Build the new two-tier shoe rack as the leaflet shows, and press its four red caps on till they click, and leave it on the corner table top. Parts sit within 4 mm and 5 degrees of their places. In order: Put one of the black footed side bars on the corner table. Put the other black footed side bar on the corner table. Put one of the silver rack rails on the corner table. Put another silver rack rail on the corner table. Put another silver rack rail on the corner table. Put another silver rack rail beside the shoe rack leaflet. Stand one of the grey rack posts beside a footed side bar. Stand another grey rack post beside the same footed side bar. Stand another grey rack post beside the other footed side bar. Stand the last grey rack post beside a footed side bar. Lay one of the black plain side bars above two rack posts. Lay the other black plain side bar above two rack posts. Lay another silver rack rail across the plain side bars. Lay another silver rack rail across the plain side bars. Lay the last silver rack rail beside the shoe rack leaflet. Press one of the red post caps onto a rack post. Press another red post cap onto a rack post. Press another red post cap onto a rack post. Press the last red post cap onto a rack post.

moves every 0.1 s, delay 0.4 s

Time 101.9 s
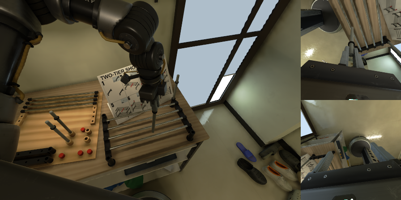C550 R621579288500600500534500406110e648506234 L512602328513599494533501594012e447514336 E513549

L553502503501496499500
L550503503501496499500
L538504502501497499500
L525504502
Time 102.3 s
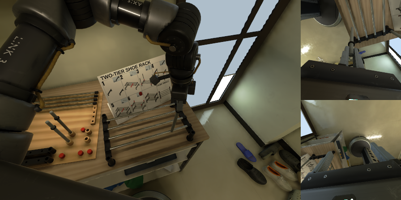C550 R621580288500600500534500406110e649506234 L536602329514599495527501596012e470516332 E513549

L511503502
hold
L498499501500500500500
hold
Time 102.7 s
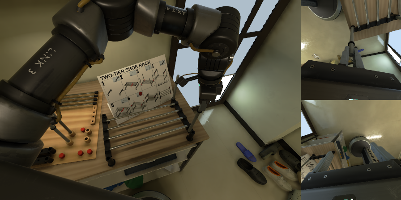C550 R621580288500600500534500406110e648506234 L555604330514599496523500597012e485520326 E513549

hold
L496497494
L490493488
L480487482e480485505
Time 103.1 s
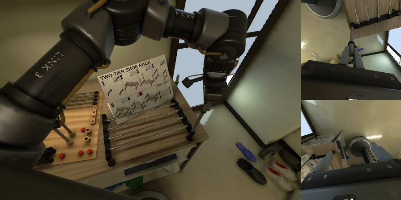C550 R622580288500600500534500406110e649506234 L557604330515599497522500597012e486520325 E513549

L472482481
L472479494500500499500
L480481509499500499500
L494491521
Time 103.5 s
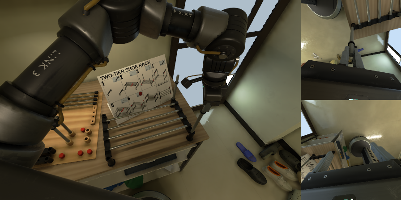C550 R621580288500600500534500406110e648506234 L554602327515599497522500597012e482517327 E513549

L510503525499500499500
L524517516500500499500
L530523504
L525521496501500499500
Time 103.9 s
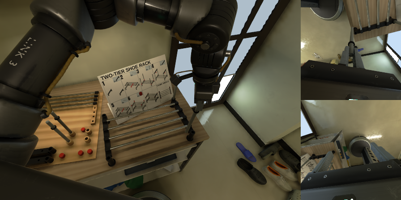C550 R622580288500600500534500406110e649506234 L545595326516599497522500597012e473512329 E513549

L517514495
L507507497
hold
L499501500
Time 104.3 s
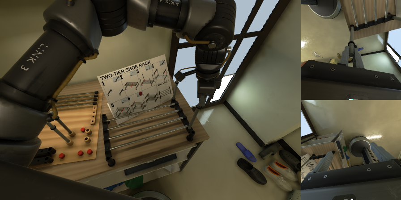C550 R621580288500600500534500406110e648506233 L554601331517599496522500597012e482519327 E513549

hold
hold
hold
L500502499
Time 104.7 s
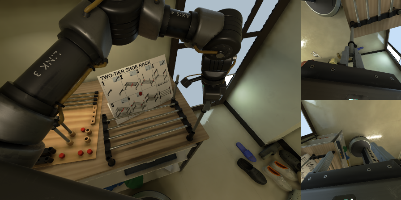C550 R622580288500600500534500406110e649506234 L557604331518598497522499597012e484521327 E513549

L500503500
L500505500
L500505500
L500505499
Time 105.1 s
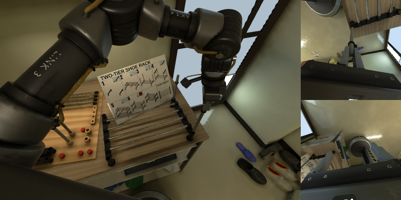C550 R621580288500600500534500406110e648506234 L557604330518598497522499597012e484521327 E513549

L500505499
L499505500
L499505500
L500505500
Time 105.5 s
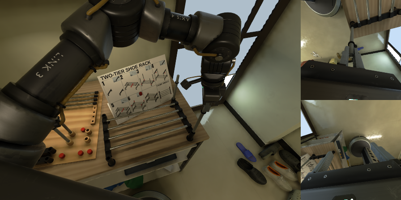C550 R621580288500600500534500406110e649506234 L557607330518598497522499597012e485522327 E513549

L500505500
L500505500
L500505500
L500506500e501500499
